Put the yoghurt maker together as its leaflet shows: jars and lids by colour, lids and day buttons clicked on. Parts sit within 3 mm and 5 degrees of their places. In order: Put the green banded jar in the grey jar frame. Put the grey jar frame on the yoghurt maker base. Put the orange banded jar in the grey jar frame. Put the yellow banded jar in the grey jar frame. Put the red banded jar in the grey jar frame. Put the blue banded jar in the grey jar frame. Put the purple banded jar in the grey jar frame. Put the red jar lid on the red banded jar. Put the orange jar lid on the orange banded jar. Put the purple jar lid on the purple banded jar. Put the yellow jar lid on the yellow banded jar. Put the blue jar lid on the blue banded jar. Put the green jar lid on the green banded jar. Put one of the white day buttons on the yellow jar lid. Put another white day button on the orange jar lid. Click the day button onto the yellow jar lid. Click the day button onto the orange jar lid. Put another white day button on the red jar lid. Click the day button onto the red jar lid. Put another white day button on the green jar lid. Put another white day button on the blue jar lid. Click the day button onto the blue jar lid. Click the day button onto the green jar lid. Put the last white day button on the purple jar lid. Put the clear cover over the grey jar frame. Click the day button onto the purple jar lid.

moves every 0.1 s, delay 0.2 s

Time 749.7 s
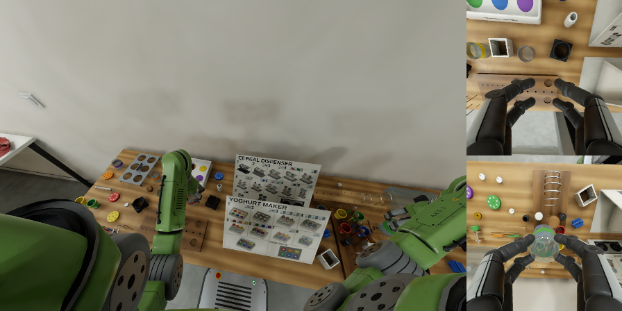C550 R650653298501600500401501511029t519478646i518524647m482524647r482476647e587610258 L454668328500600500599500484030t518523647i518478646m482478646r482522646e454628254

R478505516t499510497i500482494m500482494r500519494
R477506513t499511496i500481493m500481493r500520493
R474507515i500482494m500482494r500519494
R480506511
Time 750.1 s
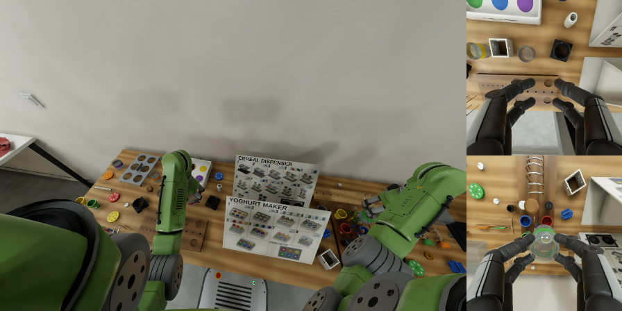C550 R639657307501600500401501511030t519478646i518524647m482524647r482476647e581613260 L454668328500600500599500484030t518523647i518478646m482478646r482522646e454628254

hold
hold
hold
hold
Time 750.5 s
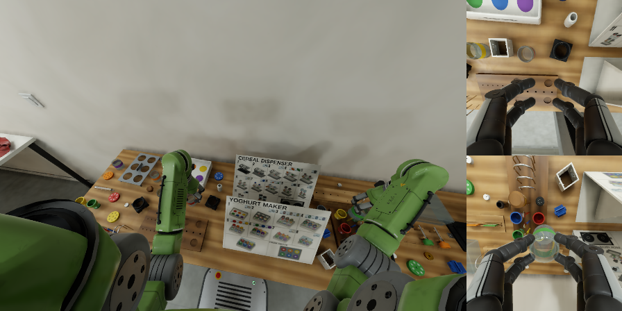C550 R634659311501600500401501511030t519478646i518524647m482524647r482476647e579615260 L454668328500600500599500484030t518523647i518478646m482478646r482522646e454628254

hold
hold
hold
hold
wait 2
